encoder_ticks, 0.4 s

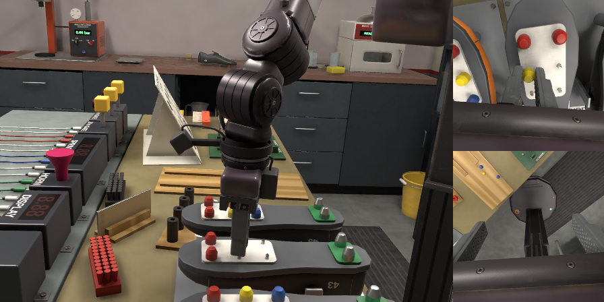R joints 148 12 -101 98 -84 55 174, 376 23 589, 0 0 -100, 0 -100 0, 110. L joints -4 101 -94 59 11 41 123, 59 794 164, 0 0 -100, 44 -90 0, 15. Torso joints 938. Base. Camera -239 1269 487, 54 -78 -32, -81 -58 5
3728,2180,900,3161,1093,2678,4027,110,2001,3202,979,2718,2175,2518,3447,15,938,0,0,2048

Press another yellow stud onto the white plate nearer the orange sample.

3728,2180,899,3161,1093,2679,4027,110,1998,3180,980,2700,2178,2514,3450,0,938,0,0,2048
